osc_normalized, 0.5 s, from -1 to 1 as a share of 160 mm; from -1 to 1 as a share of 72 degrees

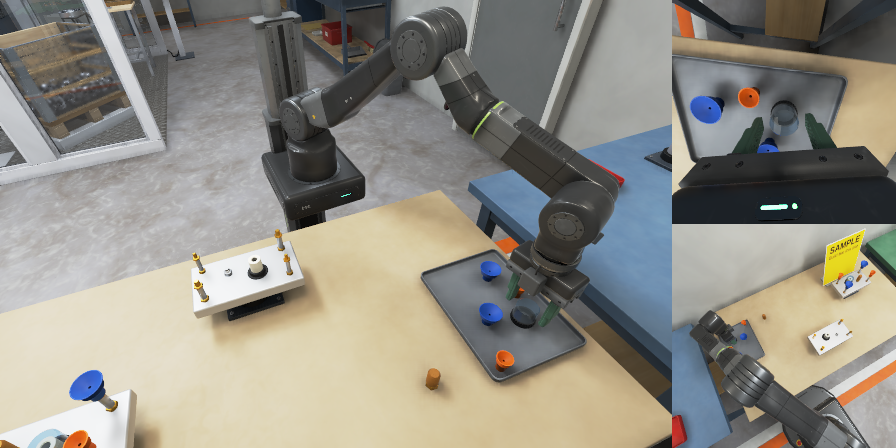R 727 187 907, 0 0 -100, 99 15 0, 60. Base. Camera 960 -266 1479, -71 25 -66, 39 92 -6

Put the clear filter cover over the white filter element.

[0.000, 0.001, -0.082, -0.001, 0.002, 0.000, 0.42, 0.000, 0.000, 0.000]
